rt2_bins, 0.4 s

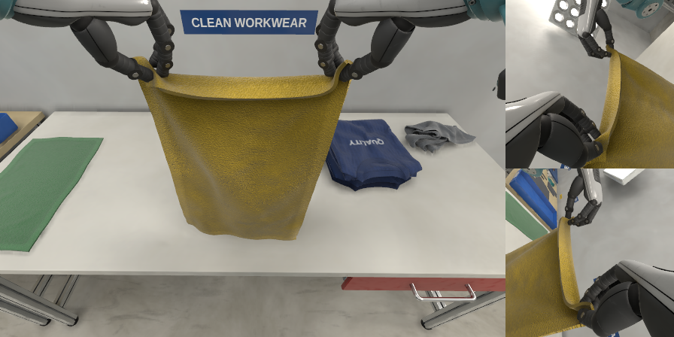R 414 -107 1319, 48 0 -88, 56 77 30, 1, tips 16 41 122, 21 57 124, 5 57 123. L 415 124 1319, 48 -1 -88, -55 78 -31, 2, tips 15 -39 123, 22 -56 125, 4 -57 125. Base. Head 0 46. Camera 124 0 1445, 70 0 -72, 0 -100 0

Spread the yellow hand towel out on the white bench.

0 99 129 124 125 148 135 255 128 128 128 128 128 128 128 128 128 100 129 124 132 148 120 255 128 128 128 128 128 128 128 128 128 128 128 128 128 128
